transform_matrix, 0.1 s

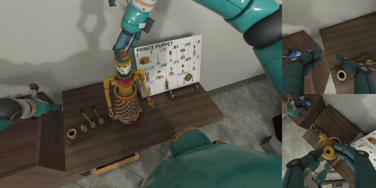R 440 154 433, 9 35 -93, 81 -57 -14, 28, tips 0 -22 144, 12 20 145, -12 25 147. L 443 486 189, 56 1 -83, -17 -98 -13, 34, tips 0 26 146, 12 -25 146, -12 -25 146. Base. Camera 87 169 709, 55 -13 -82, -18 -98 3
right matrix: 0.584 0.807 0.089 0.440 0.740 -0.575 0.349 0.154 0.333 -0.138 -0.933 0.433; gripper: 0.028; thumb: 0.000 -0.022 0.144; index: 0.012 0.020 0.145; middle: -0.012 0.025 0.147
left matrix: 0.811 -0.169 0.560 0.443 -0.212 -0.977 0.011 0.486 0.546 -0.128 -0.828 0.189; gripper: 0.034; thumb: 0.000 0.026 0.146; index: 0.012 -0.025 0.146; middle: -0.012 -0.025 0.146
base: 0.000 0.000 0.000

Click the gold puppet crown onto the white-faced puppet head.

right matrix: 0.586 0.806 0.083 0.440 0.742 -0.575 0.345 0.154 0.326 -0.141 -0.935 0.418; gripper: 0.013; thumb: 0.000 -0.001 0.136; index: 0.012 0.005 0.140; middle: -0.012 0.002 0.139
left matrix: 0.812 -0.169 0.559 0.443 -0.211 -0.977 0.011 0.486 0.544 -0.127 -0.829 0.188; thumb: 0.000 0.026 0.145
